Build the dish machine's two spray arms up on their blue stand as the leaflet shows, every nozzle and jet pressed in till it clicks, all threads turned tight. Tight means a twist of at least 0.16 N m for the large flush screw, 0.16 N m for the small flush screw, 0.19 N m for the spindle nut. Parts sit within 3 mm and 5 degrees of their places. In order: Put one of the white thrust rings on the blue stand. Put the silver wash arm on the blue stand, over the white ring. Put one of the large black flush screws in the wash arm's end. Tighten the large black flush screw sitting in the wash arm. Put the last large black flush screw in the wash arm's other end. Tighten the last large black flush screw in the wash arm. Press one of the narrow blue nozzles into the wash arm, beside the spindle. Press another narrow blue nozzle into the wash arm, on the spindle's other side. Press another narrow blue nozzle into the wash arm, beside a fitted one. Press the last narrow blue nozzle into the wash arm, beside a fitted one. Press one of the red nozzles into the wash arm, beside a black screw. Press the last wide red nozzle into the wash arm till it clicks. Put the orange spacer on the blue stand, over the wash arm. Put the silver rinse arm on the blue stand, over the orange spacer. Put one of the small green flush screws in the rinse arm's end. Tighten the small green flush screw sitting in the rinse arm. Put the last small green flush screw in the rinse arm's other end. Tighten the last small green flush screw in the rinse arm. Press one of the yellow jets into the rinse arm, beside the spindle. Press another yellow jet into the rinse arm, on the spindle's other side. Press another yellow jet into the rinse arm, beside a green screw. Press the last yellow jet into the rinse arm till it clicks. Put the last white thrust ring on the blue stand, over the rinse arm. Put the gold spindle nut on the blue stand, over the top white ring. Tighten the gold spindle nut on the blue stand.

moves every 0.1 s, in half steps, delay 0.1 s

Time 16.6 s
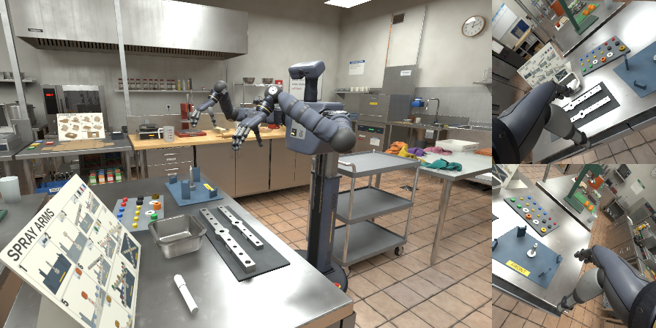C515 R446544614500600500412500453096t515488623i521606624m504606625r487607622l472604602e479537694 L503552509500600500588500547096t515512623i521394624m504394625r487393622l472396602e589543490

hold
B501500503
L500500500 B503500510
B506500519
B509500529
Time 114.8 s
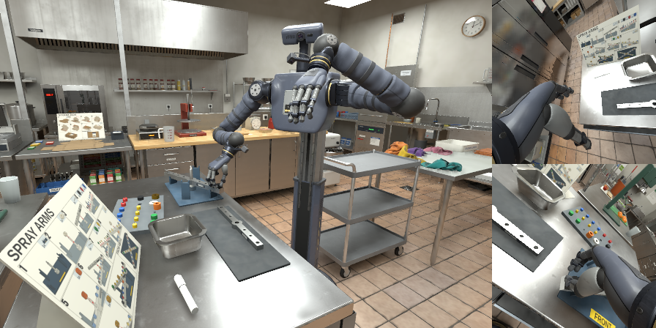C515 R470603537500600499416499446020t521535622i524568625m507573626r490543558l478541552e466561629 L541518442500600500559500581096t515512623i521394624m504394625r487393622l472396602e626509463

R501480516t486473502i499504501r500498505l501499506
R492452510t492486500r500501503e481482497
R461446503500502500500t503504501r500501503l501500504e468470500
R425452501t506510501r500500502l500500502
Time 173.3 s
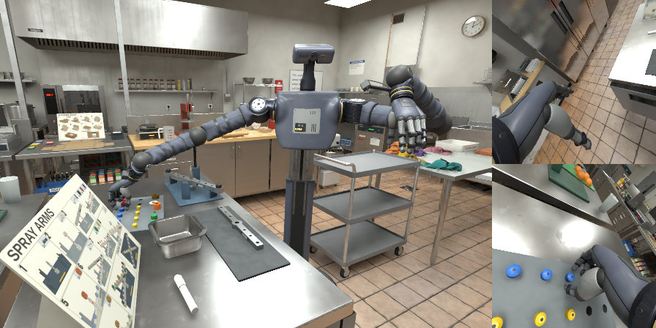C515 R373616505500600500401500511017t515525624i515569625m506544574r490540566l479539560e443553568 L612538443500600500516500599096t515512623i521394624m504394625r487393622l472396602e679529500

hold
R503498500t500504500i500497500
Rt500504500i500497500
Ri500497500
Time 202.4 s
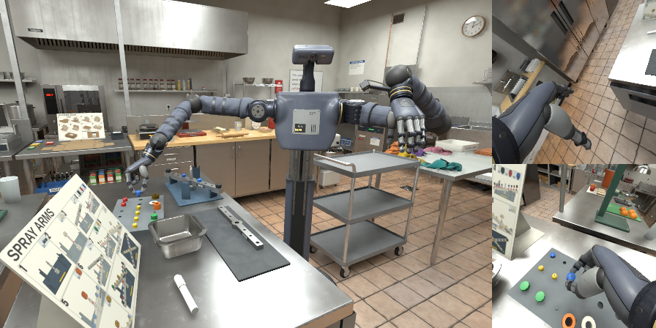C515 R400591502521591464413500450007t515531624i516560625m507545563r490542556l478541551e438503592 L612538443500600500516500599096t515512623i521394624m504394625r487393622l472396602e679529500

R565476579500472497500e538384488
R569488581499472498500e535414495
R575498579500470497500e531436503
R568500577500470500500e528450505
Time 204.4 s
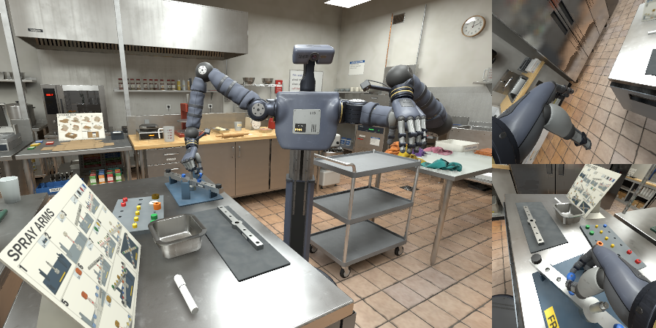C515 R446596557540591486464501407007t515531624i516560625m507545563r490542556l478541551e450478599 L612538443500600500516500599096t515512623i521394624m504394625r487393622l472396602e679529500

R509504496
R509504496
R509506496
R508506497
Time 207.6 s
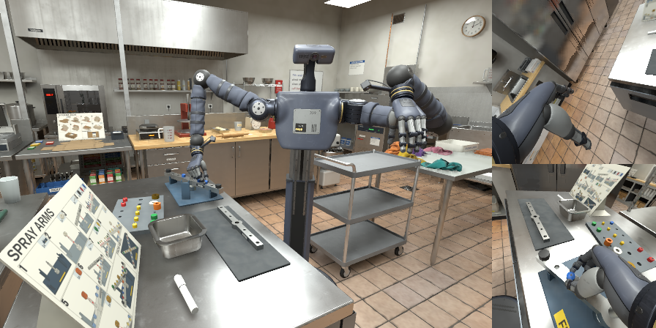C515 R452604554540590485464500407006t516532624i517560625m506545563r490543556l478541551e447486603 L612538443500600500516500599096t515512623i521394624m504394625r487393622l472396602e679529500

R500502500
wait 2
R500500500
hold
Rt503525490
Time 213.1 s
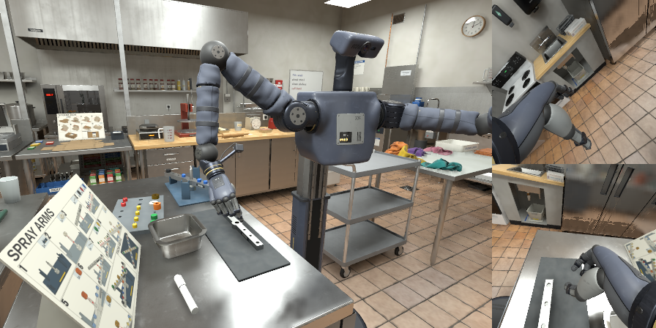C515 R492592442543590503506501400015t515525624i515568626m507543574r490540566l479540559e474474485 L683538406500600500474500597096t515512623i521394624m504394625r487393622l472396602e721529485

B501501424
B501501421
R498500501 B501501419
B500501418
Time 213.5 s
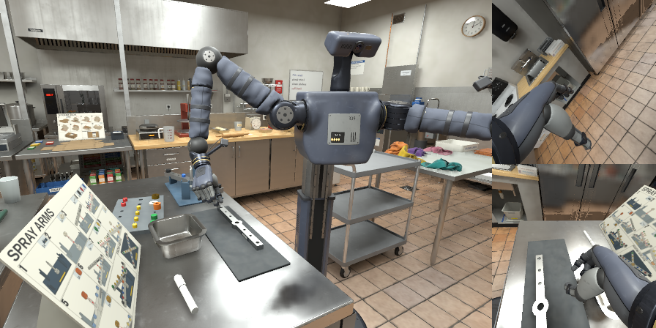C515 R473592472542590492479501402015t515525624i515568626m507543574r490540566l479540559e467474514 L647538385500600500501500600096t515512623i521394624m504394625r487393622l472396602e707529455

B500501418
R501500502 B501501419
B501501421
B501501422
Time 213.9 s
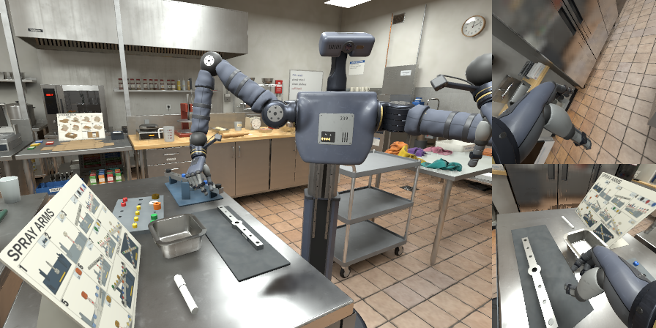C515 R463592498539590483458501409015t515525624i515568626m507543574r490540566l479540559e468474544 L615538377500600500522500597096t515512623i521394624m504394625r487393622l472396602e686529429

L500500500 B501501425
B501501429
B501501435
B501501441
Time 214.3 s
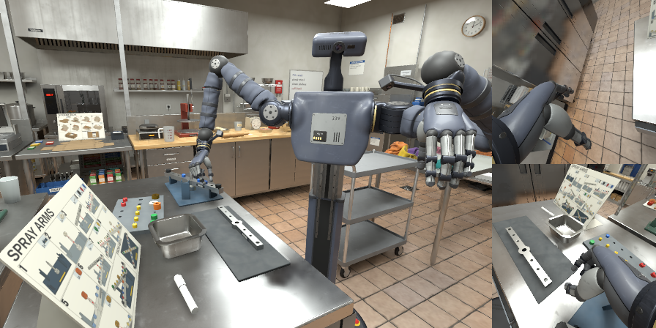C515 R460592526534590475439501420015t515525624i515568626m507543574r490540566l479540559e474474571 L582538375500600500543500590096t515512623i521394624m504394625r487393622l472396602e662529410

B501501446
B501501452
L503500500 B501501460
R500500497 B501501468
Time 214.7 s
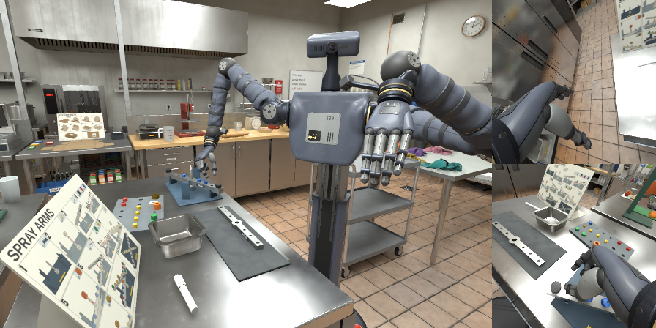C515 R462592546530590470428501430015t515525624i515568626m507543574r490540566l479540559e482474587 L560538378500600500556500583096t515512623i521394624m504394625r487393622l472396602e644529401

L503500498 B501501476
B500501484
L503500498 B500501492
hold
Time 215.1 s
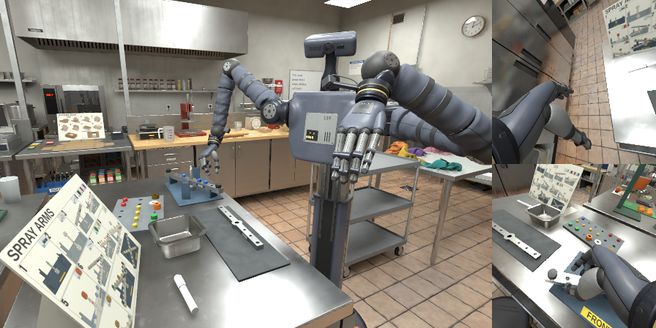C515 R463592552529590468425501434015t515525624i515568626m507543574r490540566l479540559e485474593 L552538379500600500560500580096t515512623i521394624m504394625r487393622l472396602e638529398

hold
hold
R499500498
hold
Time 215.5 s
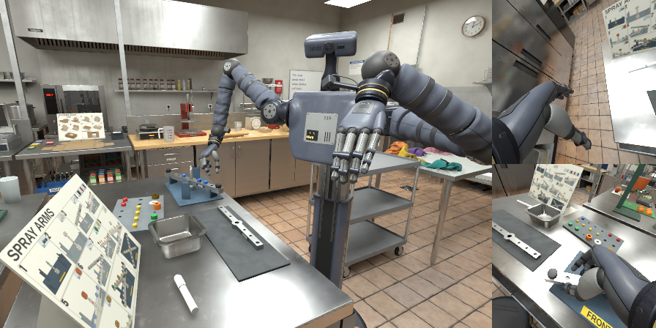C515 R463592552529590468425501434015t515525624i515568626m507543574r490540566l479540559e485474593 L552538379500600500560500580096t515512623i521394624m504394625r487393622l472396602e638529398

hold
R483500483501502502500t500499501i500501500 B500500500
R464500462505504504500
R449498445508506504500t500499500
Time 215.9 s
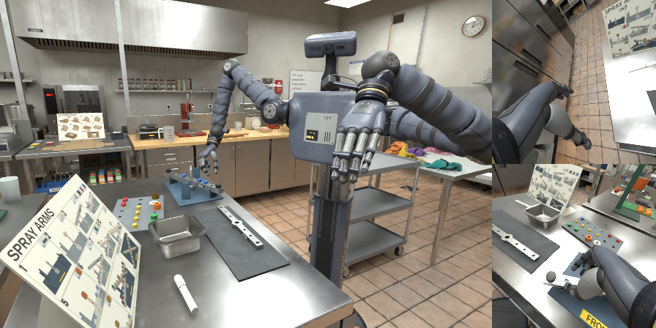C515 R458592546526592470424501436017t515524625i515569626m507543574r490540566l479540559e485475593 L552538379500600500560500580096t515512623i521394624m504394625r487393622l472396602e638529398

R440498435509508506500
R432500430509508509500
R432498430509508509500
R444498441507508507500
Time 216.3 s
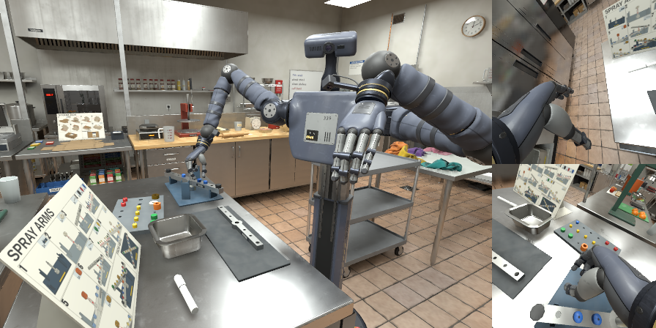C515 R445592532521594474420501440017t515524624i515569626m507543574r490540566l479540559e482483598 L552538379500600500560500580096t515512623i521394624m504394625r487393622l472396602e638529398

R455498453506506505500e500592556
R457496457506504505500e484572523
R450498452506506505500
R440498435507508507500
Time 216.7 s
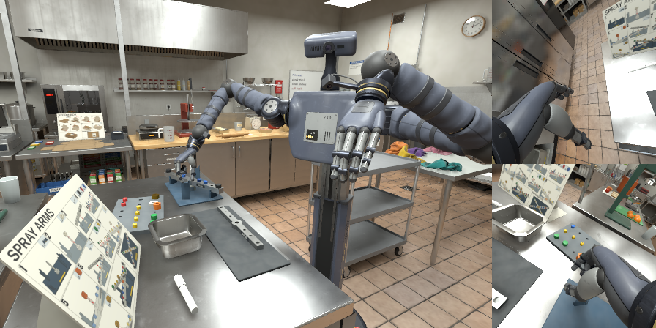C515 R435592522516596477418501443017t515524624i515569626m507543574r490540566l479540559e479500604 L552538380500600500560500580096t515512623i521394624m504394625r487393622l472396602e638529398

R431498426510508508500
R428498426510508508500
R430500427510508508500
R430500427510508508500
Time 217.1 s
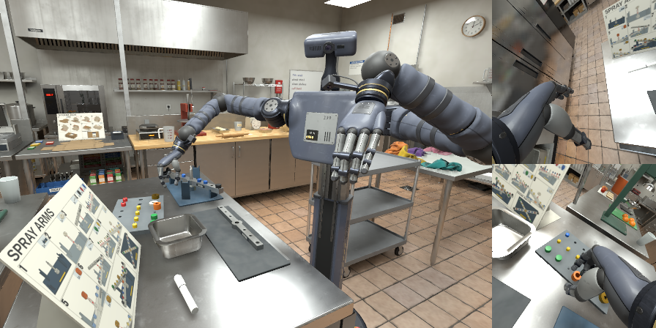C515 R421592505510598484415501448017t515524624i515569626m507543574r490540566l479540559e468519596 L552538379500600500560500580096t515512623i521394624m504394625r487393622l472396602e638529398

R430502427512510506500
R431510426512510506500
R431518426510508508500
R432528428510508508500
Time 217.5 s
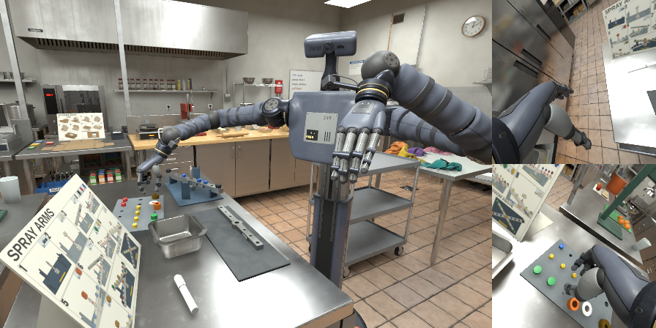C515 R406594489506599491411501454017t515524624i515569626m507543574r490540566l479540559e459539578 L552538379500600500560500580096t515512623i521394624m504394625r487393622l472396602e638529398

R436536433509508506500
R440542435509506506500
R445544443509506506500e489530400
R455540453509506506500
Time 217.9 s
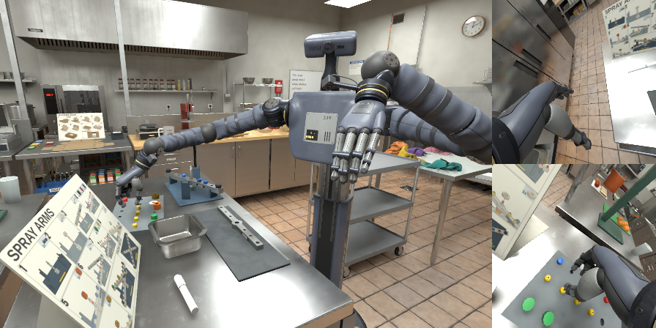C515 R392603473502600498409501459017t515524624i515569626m507543574r490540566l479540559e456549555 L552538379500600500560500580096t515512623i521394624m504394625r487393622l472396602e638529398

R469526470
R486514488
hold
hold
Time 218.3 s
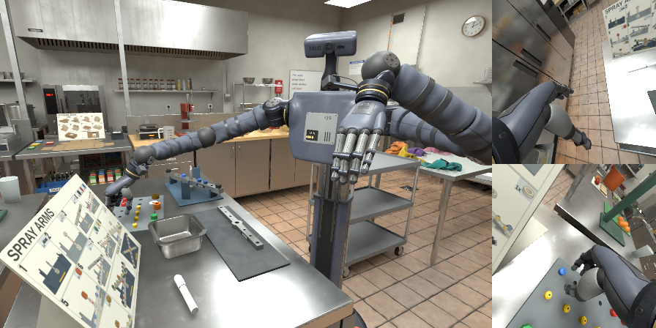C515 R389605470501600500408501460017t515524624i515569626m507543574r490540566l479540559e456551547 L552538379500600500560500580096t515512623i521394624m504394625r487393622l472396602e638529398

R500500503501500502500
hold
hold
hold
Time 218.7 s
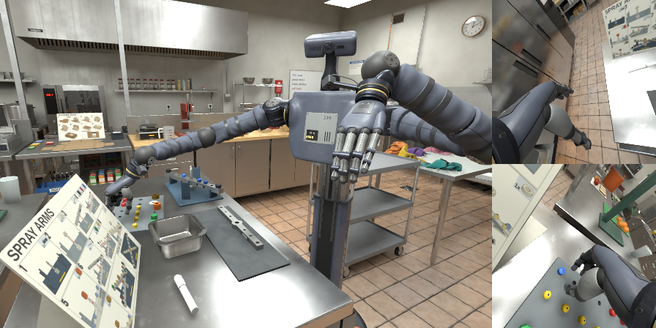C515 R389606470500600500408500460017t515524624i515569626m507543574r490540566l479540559e456551547 L552538379500600500560500580096t515512623i521394624m504394625r487393622l472396602e638529398

R493512490
R485526481
R482534478
R485536481
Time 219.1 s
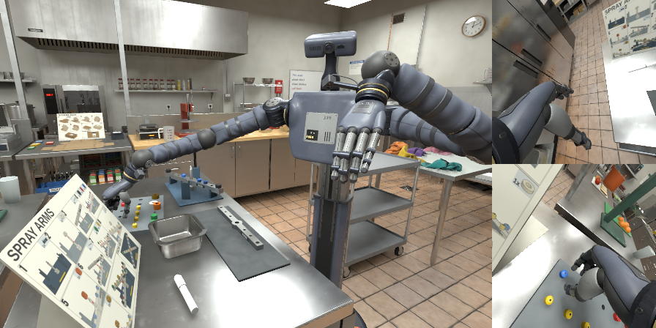C515 R386610467501600500408501460017t515524624i515569626m507543574r490540566l479540559e457552540 L552538379500600500560500580096t515512623i521394624m504394625r487393622l472396602e638529398

R493534490
R499528498
R500516503
hold
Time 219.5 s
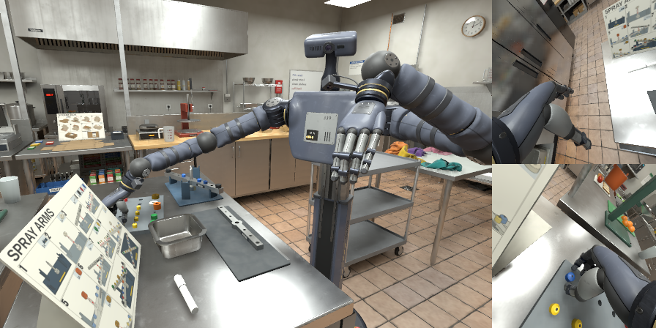C515 R385616466500600500408500460017t515524624i515569626m507543574r490540566l479540559e459554536 L552538379500600500560500580096t515512623i521394624m504394625r487393622l472396602e638529398

hold
hold
R500500500t500504500i500494499
hold
Rt500504500i500494500
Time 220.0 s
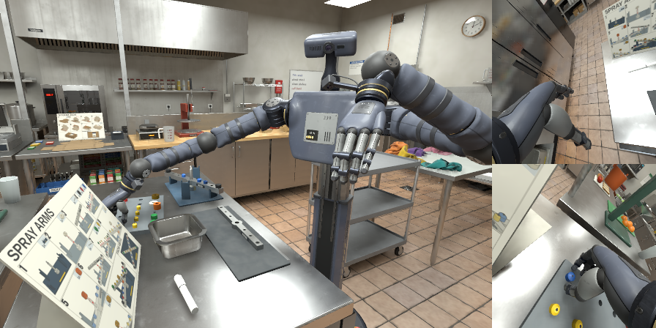C515 R385616466500600500408500460014t515526624i515567625m507543574r490540566l479540559e459555536 L552538379500600500560500580096t515512623i521394624m504394625r487393622l472396602e638529398

Rt500504500i500496500
Ri500497500
Rt500503500i501495500
Rt500499500i500499500
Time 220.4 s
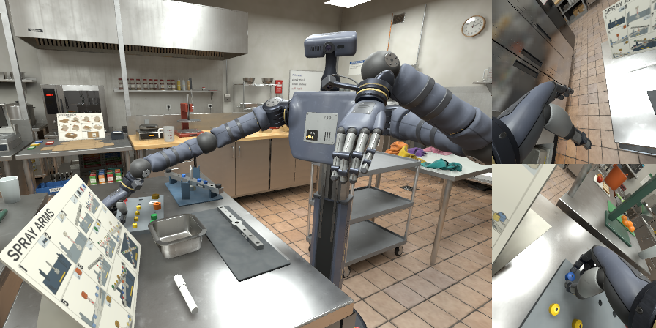C515 R385616466500600500408500460008t515530624i515562625m507543574r490540566l479540559e459555536 L552538379500600500560500580096t515512623i521394624m504394625r487393622l472396602e638529398

Rt500505498i501494498m500500499r500500499l500500499
Rt501512497i502489496m500500497r500500497l500500497
Rt501516496i502486495
R500500500m500500497r500500497
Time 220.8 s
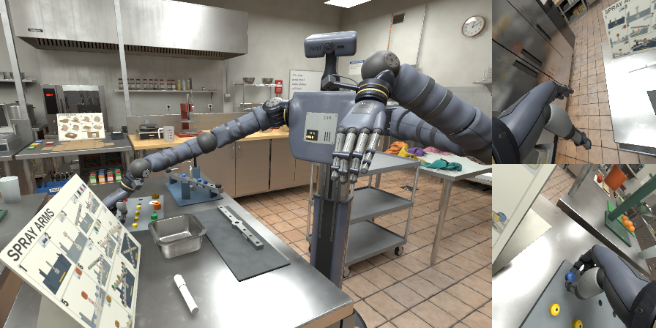C515 R385616466500600500408500460006t515531624i516560625m507543572r490540563l479540557e459555536 L552538379500600500560500580096t515512623i521394624m504394625r487393622l472396602e638529398

Rt501515496i502486495m500500497r500500497l501501498
Rm500500497l501501498
Rm500500497r500500497l501501498
Rm500500497r500500497l500500498
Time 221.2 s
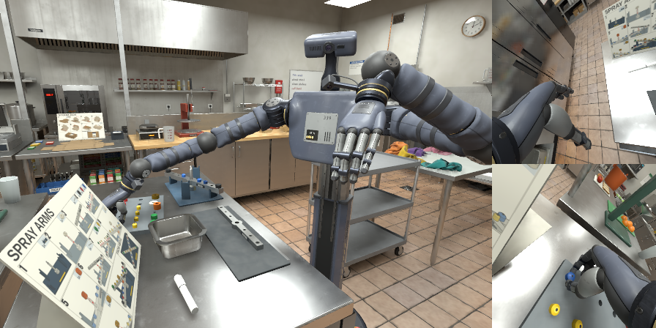C515 R385616466500600500408500460006t515531624i516560625m507543568r490540560l479541554e459555536 L552538379500600500560500580096t515512623i521394624m504394625r487393622l472396602e638529398

R500484503
R501458504m500500497r500501497l500500498
R506440525500502500500
R516438557500504500500t502514495m500500497l500501498
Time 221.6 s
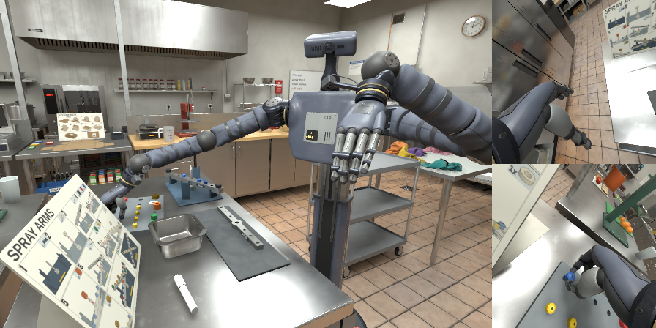C515 R385609468500600500408500461006t515531624i516560625m507544565r490541558l479541552e457552541 L552538379500600500560500580096t515512623i521394624m504394625r487393622l472396602e638529398

R522444584500504500500
R526450597499504498500m500501498r499501499e500462612
R529462601499504498500
R529474604500504497500
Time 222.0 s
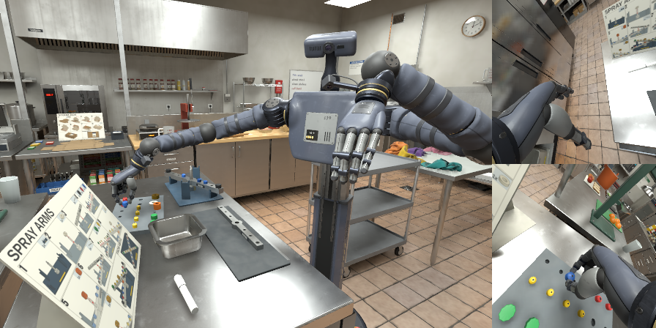C515 R390598488499600500407499464006t515531624i516560625m507544563r490542556l478542551e457545565 L552538379500600500560500580096t515512623i521394624m504394625r487393622l472396602e638529398

R530484606500504497500t502514496r500502499
R531490608502506499500
R530496609500506500500
R530500609499504498500
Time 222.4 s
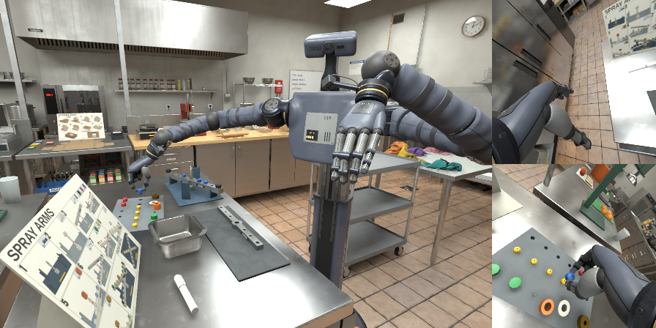C515 R396596514499600500405499468006t516531624i516560625m507545563r490543556l478542551e462532586 L552538379500600500560500580096t515512623i521394624m504394625r487393622l472396602e638529398

R530500609500504497500
R530500606500506497500
R530500606
R528500607500504500500e545424537
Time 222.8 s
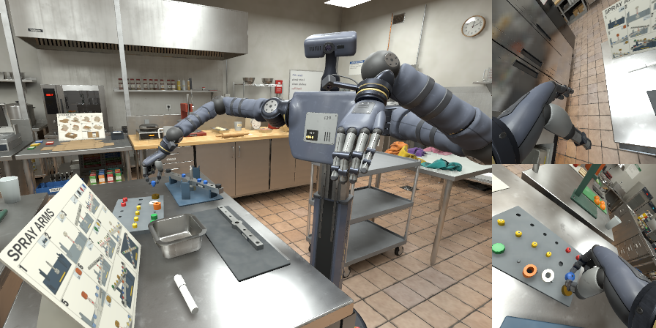C515 R402596538500600500404500471006t516531624i516560625m507545563r490543556l478542551e470512599 L552538379500600500560500580096t515512623i521394624m504394625r487393622l472396602e638529398

R528500607500506500500
R528500607499506498500
R530500609500506497500
R531500608502504499500
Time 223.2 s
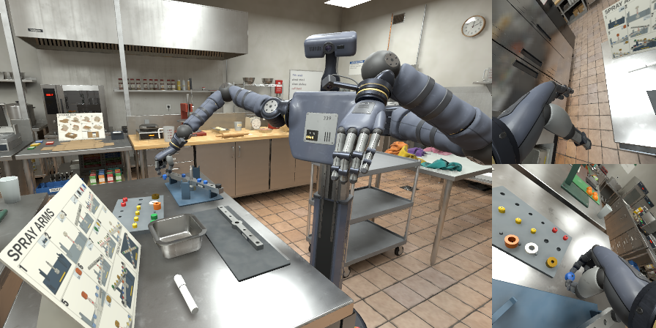C515 R407596562500600500403500475006t516531624i516560625m507545563r490543556l478542551e480498605 L552538379500600500560500580096t515512623i521394624m504394625r487393622l472396602e638529398

R530500606500504500500
R529500604500506500500
R526500597
R522500580502504499500
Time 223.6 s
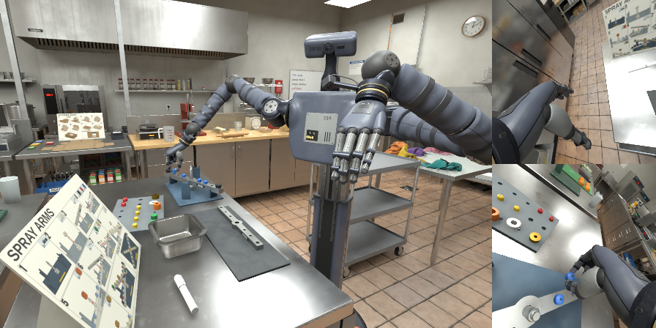C515 R412596582500600500402500478006t516531624i516560625m507545563r490543556l478542551e487490606 L552538379500600500560500580096t515512623i521394624m504394625r487393622l472396602e638529398

R515500553
R506500523
hold
hold
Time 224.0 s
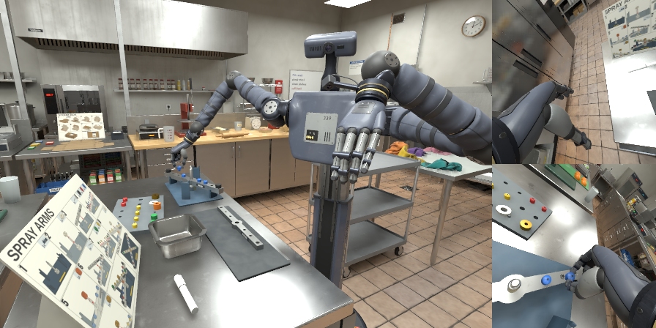C515 R414596589500600500402500479006t516531624i516560625m507545563r490543556l478542551e487487605 L552538379500600500560500580096t515512623i521394624m504394625r487393622l472396602e638529398

hold
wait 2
R502502499
hold
R500500500
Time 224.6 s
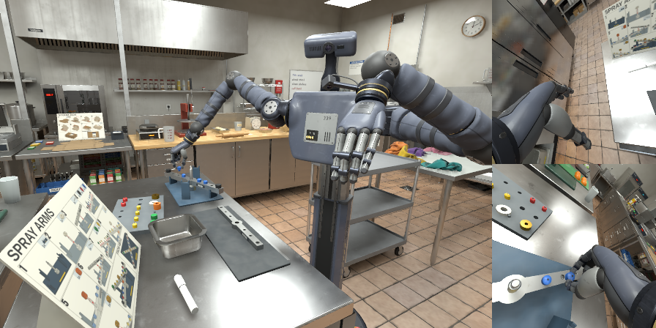C515 R414596589501600500402501479006t516531624i516560625m507545563r490543556l478542551e487487606 L552538379500600500560500580096t515512623i521394624m504394625r487393622l472396602e638529398

hold
hold
R499502498
R496504498
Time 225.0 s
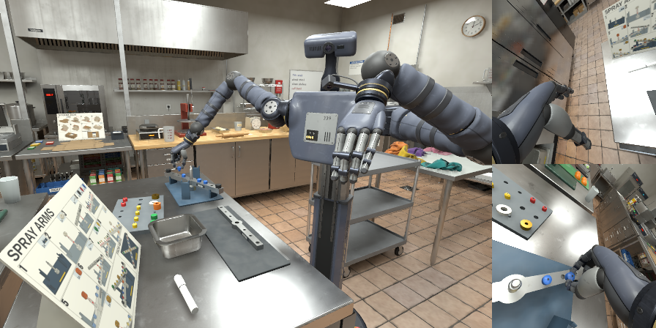C515 R414596589500600500402501479006t516531624i516560625m507545563r490543556l478542551e487488605 L552538379500600500560500580096t515512623i521394624m504394625r487393622l472396602e638529398

R496508498
R496508498
R496508498
R496508498
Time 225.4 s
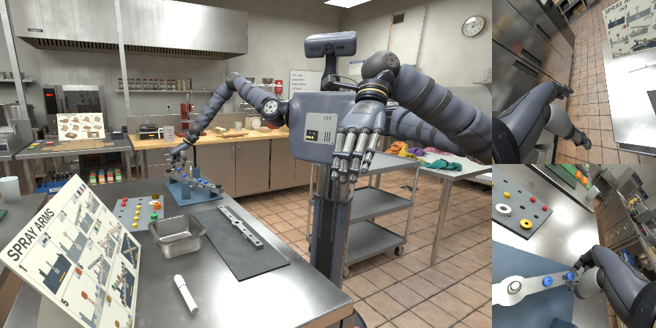C515 R413598588500600500402501479006t516531624i516560625m507545563r490543556l478542551e487490606 L552538379500600500560500580096t515512623i521394624m504394625r487393622l472396602e638529398

R498508497
R499510498
R498510501
R498510501
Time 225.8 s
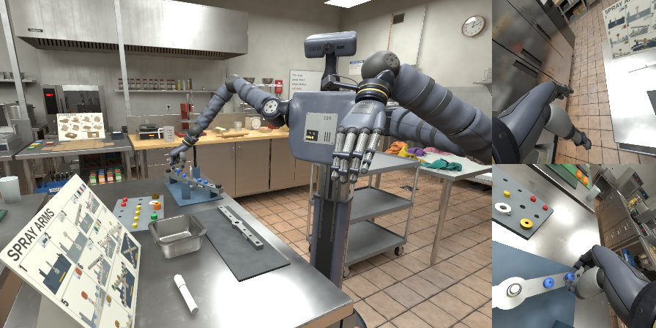C515 R412600588501600500402501479006t516531624i516560625m507545563r490543556l478542551e486492607 L552538379500600500560500580096t515512623i521394624m504394625r487393622l472396602e638529398

R500510500
R502510499
R502506499
R500504500
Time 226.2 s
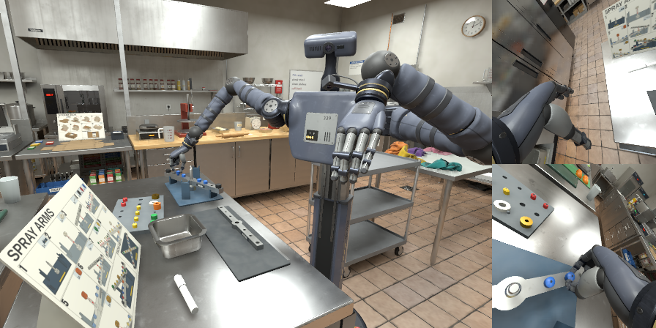C515 R412602588500600500402500479006t516532624i516560625m507545563r490543556l478542551e487494609 L552538379500600500560500580096t515512623i521394624m504394625r487393622l472396602e638529398

hold
hold
hold
Rt503521493i503480492
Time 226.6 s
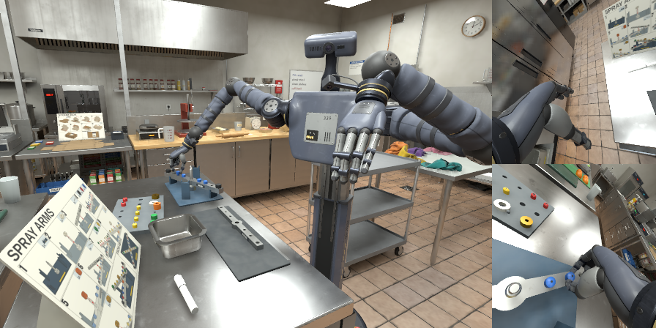C515 R412602588500600500402500479006t516532624i516560625m507545563r490543556l478542551e486495609 L552538379500600500560500580096t515512623i521394624m504394625r487393622l472396602e638529398

R501504502t503524491i504477490
R501508502t503525491i504476490
R500510500
R500514500
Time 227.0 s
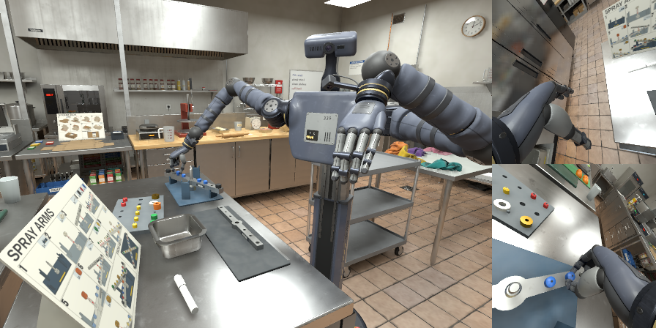C515 R412602588500600500402500479005t516532624i516560625m507545563r490543556l478542551e487496609 L552538379500600500560500580096t515512623i521394624m504394625r487393622l472396602e638529398

R500516500
R500518500
R500522500
R500526500
